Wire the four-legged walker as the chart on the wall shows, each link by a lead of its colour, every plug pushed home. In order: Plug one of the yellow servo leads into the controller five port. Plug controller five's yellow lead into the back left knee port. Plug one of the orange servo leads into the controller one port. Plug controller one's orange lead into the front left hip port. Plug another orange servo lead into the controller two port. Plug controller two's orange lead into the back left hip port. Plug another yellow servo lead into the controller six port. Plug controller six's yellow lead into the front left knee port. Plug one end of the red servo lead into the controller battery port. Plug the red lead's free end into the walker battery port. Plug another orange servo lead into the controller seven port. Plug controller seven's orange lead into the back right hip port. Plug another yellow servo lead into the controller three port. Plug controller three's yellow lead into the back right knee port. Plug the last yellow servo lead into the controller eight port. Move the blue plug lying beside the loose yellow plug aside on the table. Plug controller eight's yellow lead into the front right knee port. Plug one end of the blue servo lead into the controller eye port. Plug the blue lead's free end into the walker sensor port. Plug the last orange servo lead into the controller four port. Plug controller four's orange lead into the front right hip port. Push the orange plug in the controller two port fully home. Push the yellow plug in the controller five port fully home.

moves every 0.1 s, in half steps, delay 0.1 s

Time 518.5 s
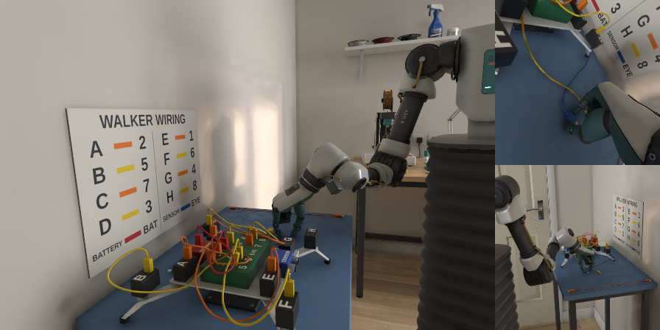C510 R522581436499598521400500496009t515530624i515565626m506543569r490540563l478539557e608548477

R502458498m500500502r500500502
R502434498m500500502l501500501
R502434500m500500502l500500501
R502460500m500500502
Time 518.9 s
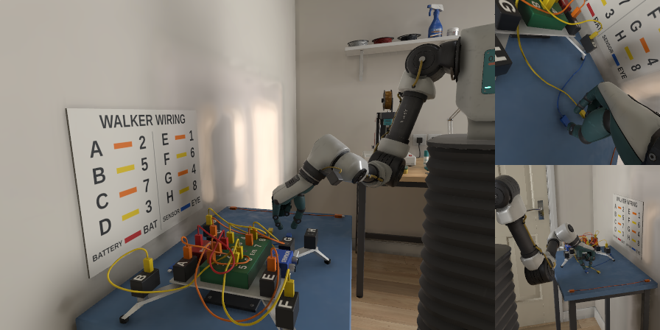C510 R522573436499598521400500496009t515530624i515565626m507543571r490540566l479539558e607547476

R502486500m500500502
hold
Rm500501502
hold
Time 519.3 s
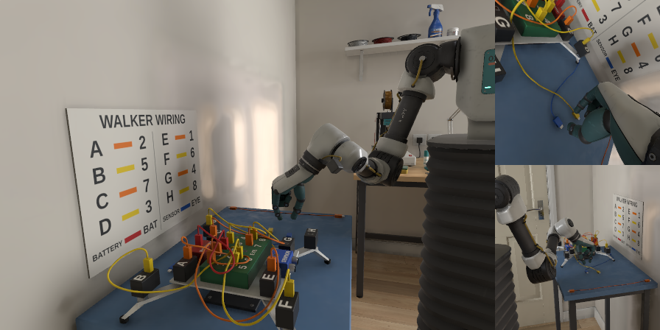C510 R522569436499598521400500496009t515530624i515565626m507543573r490540566l478539559e605547476

hold
hold
R502498498
hold
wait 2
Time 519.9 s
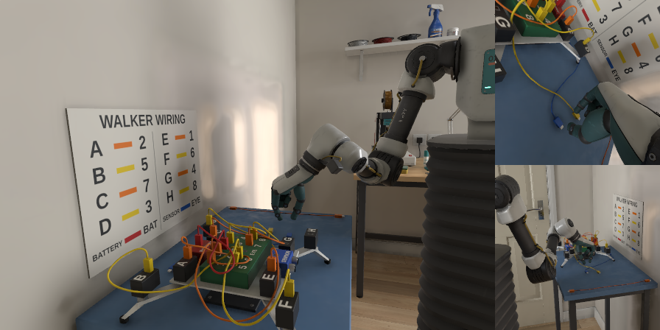C510 R522569436499598521400500496009t515530624i515565626m507544574r490540566l478539559e605547476

R491488511502502500500
R478482521504506500500
R473476523510514499500
R474478521516522498500
R478478519518524498500
